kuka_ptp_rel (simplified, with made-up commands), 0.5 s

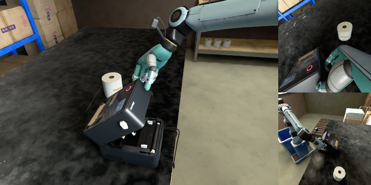R joints 3 12 11 84 39 63 10, 902 138 230, -32 72 -62, 87 -4 -50, 36, tips 17 20 148, 18 94 149, 7 53 75, -12 51 66, -26 50 61. Camera 523 492 585, 60 -54 -59, -70 -72 -4

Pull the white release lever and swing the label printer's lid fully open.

PTP_REL {A1 -2.62, A2 9.63, A3 -4.63, A4 -11.74, A5 -3.18, A6 9.06, A7 25.88}
GRIP(20.8)
